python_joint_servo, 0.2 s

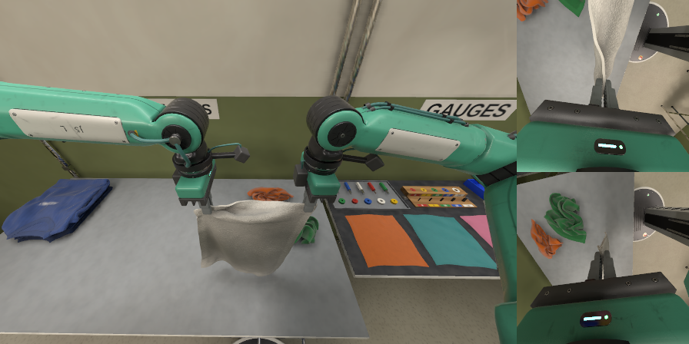R joints 97 38 -76 128 106 -100 1, 406 -119 1224, -1 1 -100, -100 -1 1, 4. L joints 120 39 -101 129 -67 83 -4, 401 122 1222, 0 1 -100, -100 0 0, 5. Torso joints 752. Base. Head 0 40. Camera 140 0 1552, 76 0 -64, 0 -100 0
right.servo_j([1.700, 0.670, -1.329, 2.227, 1.854, -1.754, 0.020])
right.gripper.move(0.004)
left.servo_j([2.094, 0.680, -1.757, 2.243, -1.161, 1.452, -0.069])
left.gripper.move(0.005)
torso.move(0.752)
base.move(0.000, 0.000, 0.000)
head.move(0.001, 0.697)

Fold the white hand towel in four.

right.servo_j([1.691, 0.671, -1.332, 2.230, 1.845, -1.751, 0.023])
right.gripper.move(0.000)
left.servo_j([2.090, 0.679, -1.764, 2.247, -1.169, 1.445, -0.068])
left.gripper.move(0.000)
torso.move(0.775)
